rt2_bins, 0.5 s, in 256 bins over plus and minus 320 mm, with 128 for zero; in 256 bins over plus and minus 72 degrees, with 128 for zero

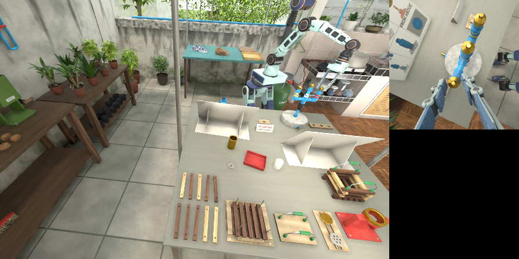R 569 4 338, 6 -26 -96, -97 -23 0, 36. Base. Camera 1313 -1240 864, -70 25 -67, 31 95 4

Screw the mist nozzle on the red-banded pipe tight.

0 128 126 128 153 134 129 189 128 128 128
